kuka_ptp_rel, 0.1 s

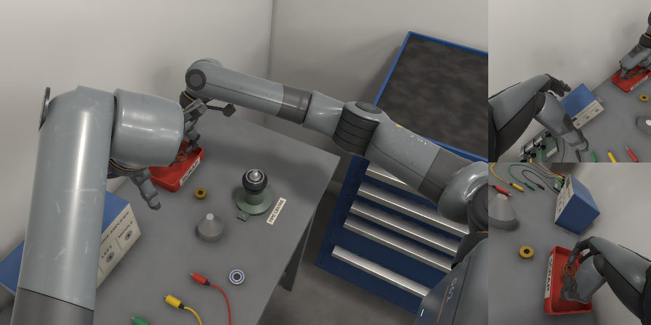R joints 68 41 -44 51 98 -74 -55, 723 -203 903, 1 2 -100, 34 94 2, 14, tips 18 26 108, 26 67 109, 6 45 64, -14 43 56. L joints 96 52 -58 84 -107 89 -129, 605 41 1149, 0 0 -100, -100 0 0, 96, tips 17 13 122, 29 -106 123, 6 -107 125, -18 -107 121. Torso joints 593. Base. Camera 264 247 1633, 33 -55 -77, -85 -53 1

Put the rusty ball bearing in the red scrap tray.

R: PTP_REL {A1 0.95, A2 -2.15, A3 -0.02, A4 -4.43, A5 -0.05, A6 -0.29, A7 -2.87}
R: GRIP(0.0)
L: PTP_REL {A1 -0.03, A2 -0.02, A3 -0.01, A4 -0.10, A5 0.00, A6 -0.05, A7 -0.08}
